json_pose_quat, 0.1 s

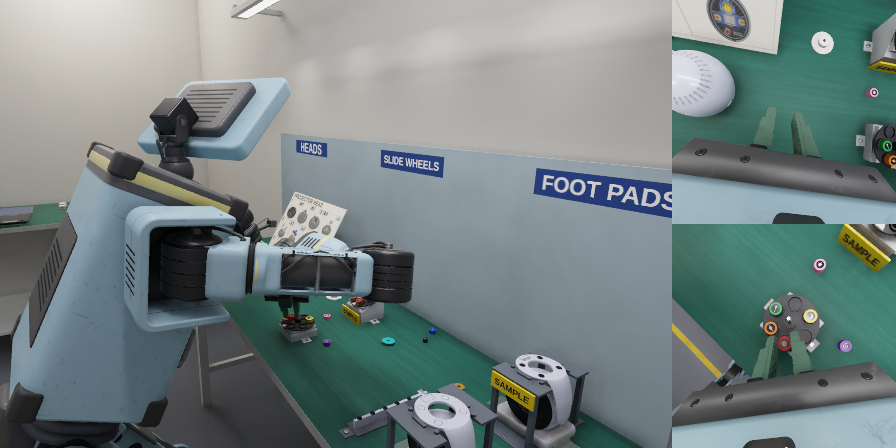R 377 -3 73, 29 35 -89, 77 -64 0, 19. L 452 247 94, 49 -8 -87, -16 -99 0, 23. Base. Camera -130 -927 578, 56 79 -24, 82 -57 1
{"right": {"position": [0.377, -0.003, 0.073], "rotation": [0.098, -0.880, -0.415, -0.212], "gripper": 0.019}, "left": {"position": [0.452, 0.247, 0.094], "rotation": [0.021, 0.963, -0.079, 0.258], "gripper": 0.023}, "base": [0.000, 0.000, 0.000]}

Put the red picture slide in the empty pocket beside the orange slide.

{"right": {"position": [0.377, -0.002, 0.060], "rotation": [0.102, -0.880, -0.413, -0.212], "gripper": 0.013}, "left": {"position": [0.452, 0.247, 0.095]}}
